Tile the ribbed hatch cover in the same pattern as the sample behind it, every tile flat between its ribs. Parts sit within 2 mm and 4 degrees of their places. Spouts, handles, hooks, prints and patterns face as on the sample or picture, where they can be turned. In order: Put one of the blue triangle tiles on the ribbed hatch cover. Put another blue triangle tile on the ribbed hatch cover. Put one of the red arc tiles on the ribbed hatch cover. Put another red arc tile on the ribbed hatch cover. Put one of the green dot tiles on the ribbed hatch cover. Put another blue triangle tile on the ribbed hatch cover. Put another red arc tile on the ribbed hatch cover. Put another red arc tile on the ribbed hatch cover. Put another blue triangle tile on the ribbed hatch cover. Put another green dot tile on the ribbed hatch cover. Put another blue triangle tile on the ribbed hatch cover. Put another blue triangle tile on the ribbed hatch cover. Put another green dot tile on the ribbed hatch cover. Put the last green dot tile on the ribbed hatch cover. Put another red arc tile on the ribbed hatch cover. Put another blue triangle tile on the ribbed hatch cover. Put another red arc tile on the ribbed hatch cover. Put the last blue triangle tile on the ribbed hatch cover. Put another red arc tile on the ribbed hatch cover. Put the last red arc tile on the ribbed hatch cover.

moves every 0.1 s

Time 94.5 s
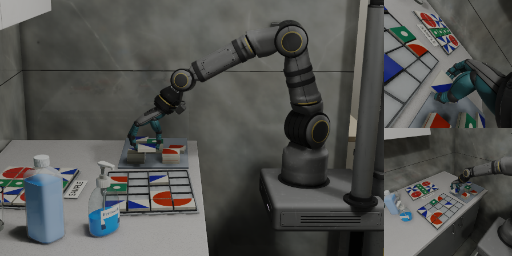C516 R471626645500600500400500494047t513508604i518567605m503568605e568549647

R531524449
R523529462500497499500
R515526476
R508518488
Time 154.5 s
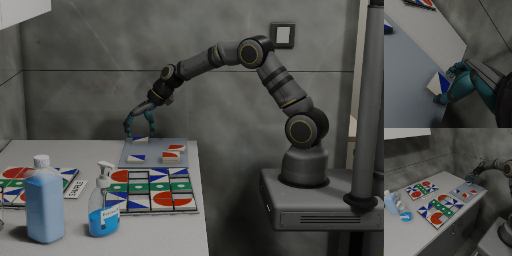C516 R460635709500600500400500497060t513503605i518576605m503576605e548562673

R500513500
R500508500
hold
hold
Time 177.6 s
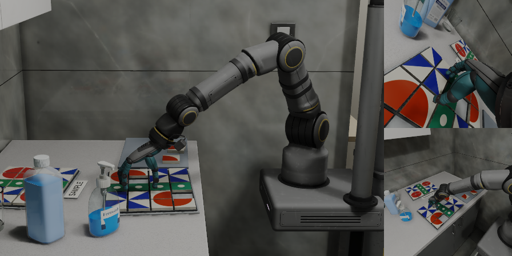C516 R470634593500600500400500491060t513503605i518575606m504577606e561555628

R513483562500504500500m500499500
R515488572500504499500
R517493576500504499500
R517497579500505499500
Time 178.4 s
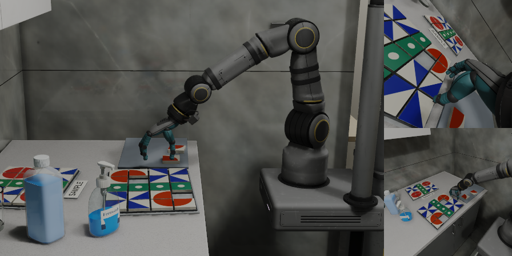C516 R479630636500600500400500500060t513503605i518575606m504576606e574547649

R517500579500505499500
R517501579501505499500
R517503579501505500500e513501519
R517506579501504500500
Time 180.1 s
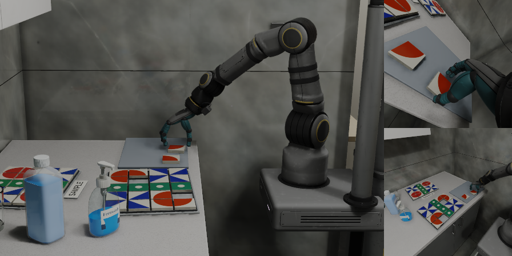C516 R490636686500600500401500510060t513503605i518575606m504576606e573547653

R499513501
R500508501
hold
R500502500
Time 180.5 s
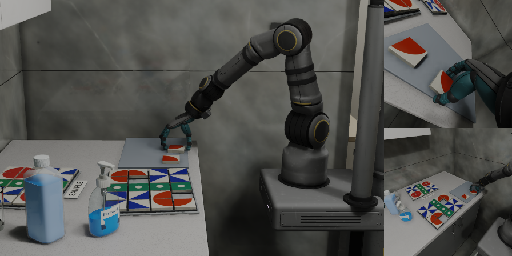C516 R490639686500600500401500510060t513503605i518575606m504576606e570548650

hold
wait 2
Rt500503500i500498500m500498500
Rt500505500i500496500m500495500
Ri500496500
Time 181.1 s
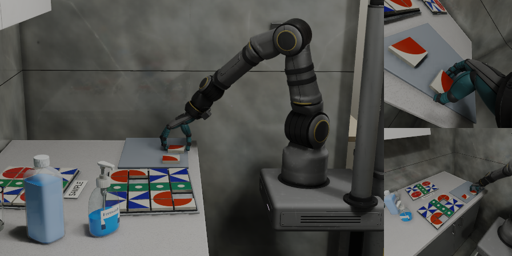C516 R490639686500600500401500510054t513506605i518573606m504573606e570548650

Rt500505500i500496500m500495500
Rt500504500i500496500m500495500
Rt499500500i500499500m500499500
Rt500504500i500498500m500499499
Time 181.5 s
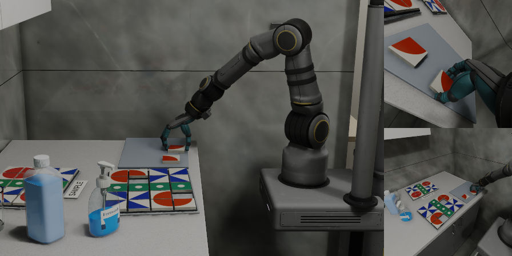C516 R490639686500600500401500510049t513508605i518570606m504570606e570548650

Rt500509499i500496499m500498499
R499498500t501512499i500494499m500497499
R498490496
R496481490500499500500t501511499i500492500m500494499
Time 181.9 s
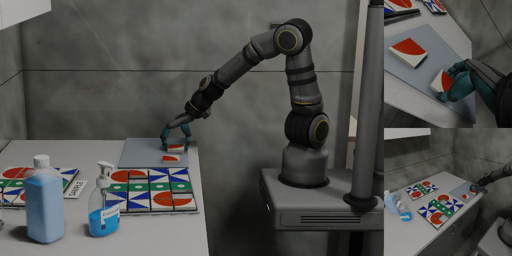C516 R490638686500600500401500510047t513510604i518569605m504570605e570548650

R491477474500498500500
R485478459500496500500
R479482444500495500500
R475486434500494501500
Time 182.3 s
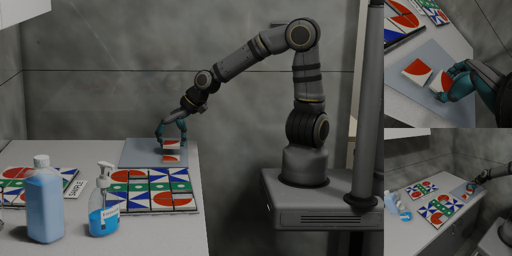C516 R486632674501600500400501506046t513510604i518569605m504569605e578547657

R474491428500494501500
R474496426500494500500
R474499425500494500500
R474501425500494500500
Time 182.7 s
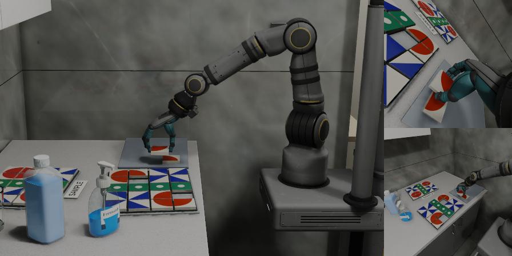C516 R478630652500600501400500500046t513510604i518569605m504569605e574547651

R474504424499494500500
R474506425499494500500
R475509427499494500500
R477511432499494500500
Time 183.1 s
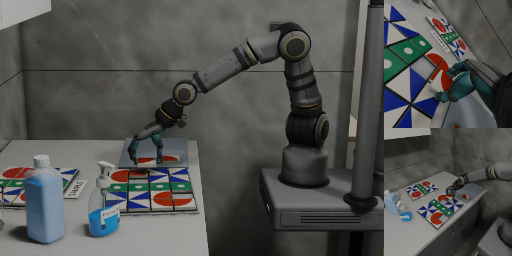C516 R471632633500600501400501495046t513510604i518569605m504569605e567550639

R482512446499495500500
R488511463
R493508479
hold
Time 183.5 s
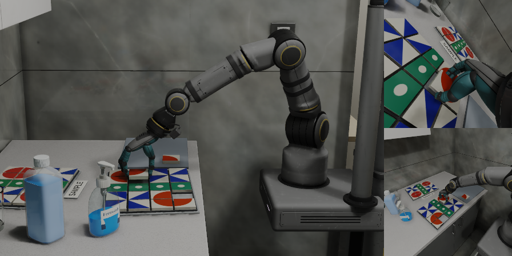C516 R467635619501600500400501491046t513510604i518569605m504569605e562554631

R499502497500499501500
hold
R500500501
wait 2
R500502501
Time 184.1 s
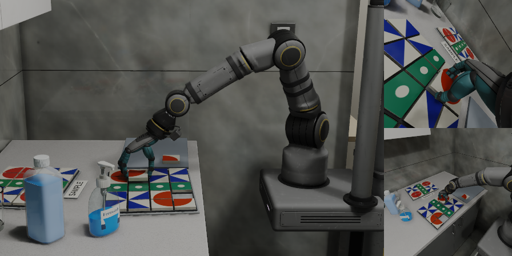C516 R467636617500600500401500490046t513510604i518569605m504569605e562554631

R501504501
R501505501
R501505501
hold
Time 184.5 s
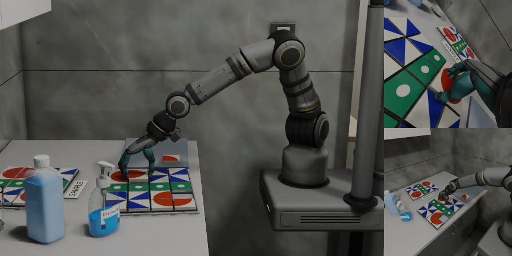C516 R467637617500600500401500490046t513510604i518569605m504569605e562554631

hold
hold
Rt500509499i499495499m500497500
Rt500503500i500498500m500499500
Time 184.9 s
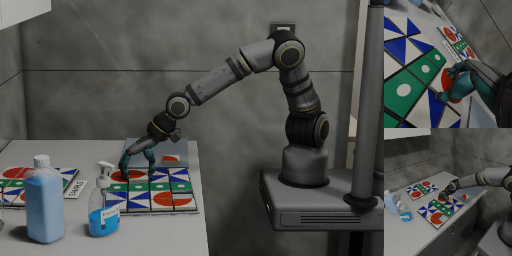C516 R467637618500600500401500490047t513510604i518569605m504569605e562554631

Rt500499500i500501500m500501500
Rt500498500i500501500m500501500
Rt500498500i500502500m500502500
Rt500498500i500503500m500503500
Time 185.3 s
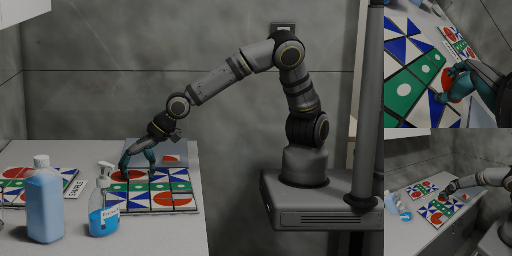C516 R467637618500600500401500490050t513508604i518570605m504570605e562554631

Rt500495500i500506500m500506500
Rt500494500i500506500m500507500
Rt500494500i500505500m500507500
Ri500502500m500508500
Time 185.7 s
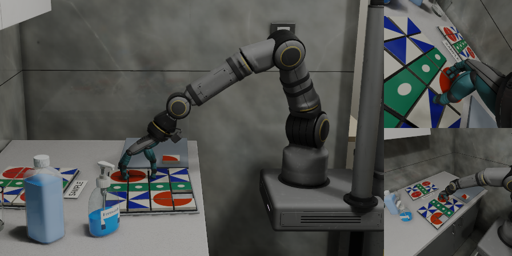C516 R467637618500600500401500490061t513502605i518577605m504574605e562554631

Rt499500500i500499500
Rm499505500
Rt500502500
hold
Rm500500501
hold
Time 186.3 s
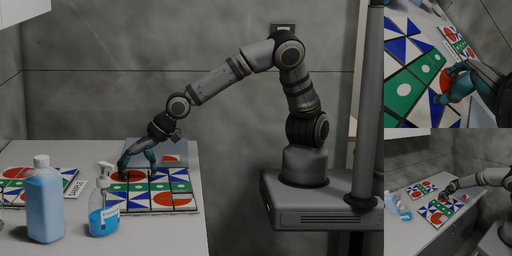C516 R467637618500600500401500490062t513503604i518576605m503579605e562554631

Rm500499501
R500499502m500498500
R501492505500501499500m500498500
R504484511m500497500
R511478525
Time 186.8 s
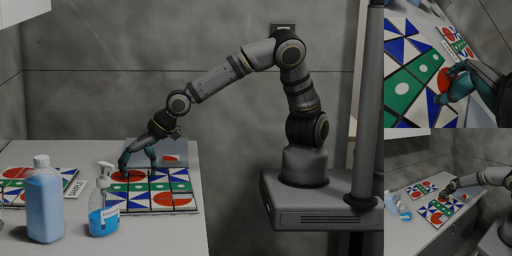C516 R467635619500600500400500491061t513503604i518576605m503577605e563554631

R518479540500502500500m500498500
R524483555500503500500
R529489564500503500500
R531496569500503500500
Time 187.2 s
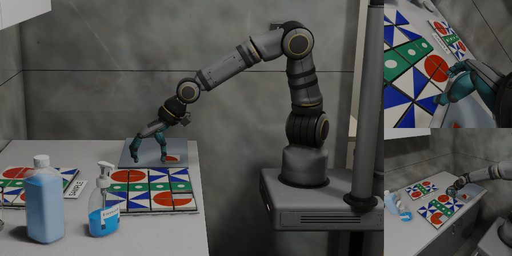C516 R474630634500600500400500493060t513503604i518576605m503575605e570549641

R532502571500503500500
R531507569500503499500
R529511564500503499500
R523512551
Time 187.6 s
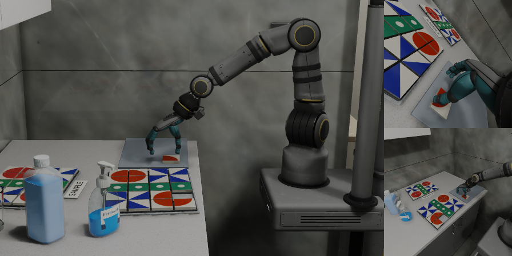C516 R483631653500600500400500496060t513503604i518576605m503575605e577547655

R516512536
R509509520
hold
hold
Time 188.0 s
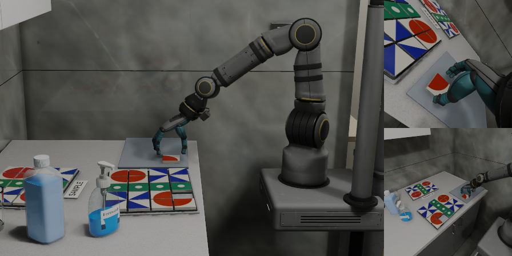C516 R487634661500600500400500497060t513503604i518576605m503575605e580547659

R500501502
hold
hold
R499508500
R499514500e490500494
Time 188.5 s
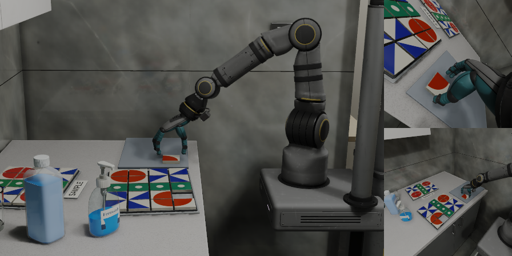C516 R487635662500600500400500497060t513503604i518576605m503575605e579547658

R500516500
R500512501
R500507501
hold
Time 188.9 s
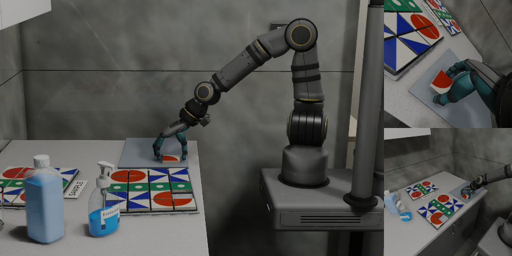C516 R487639662500600500400500497060t513503604i518576605m503575605e577547657

hold
hold
hold
hold
Rt500503500i500497500m500497500
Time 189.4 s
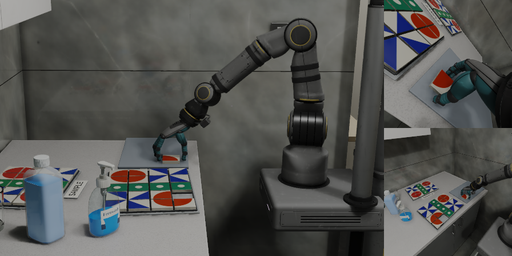C516 R487639662500600500400500497060t513503604i518576605m503575605e576547657

Rt500505500i500495500m500495500
Rt500505500i500495500m500495500
Rt500505500i500495500m500495500
Rt500504500i500495500m500496500
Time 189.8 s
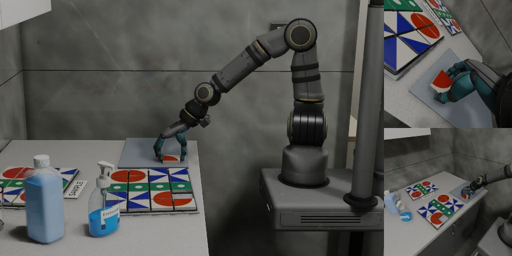C516 R487639662500600500400500497049t513508605i518569605m503569605e576547657

Rt500502500i500499500m500499500
Rt500506500i500497500m500499500
Rt500511499i500495499m500498499
Ri500494499m500497499
R500495498t501512499i500492499m500495499
R500488495
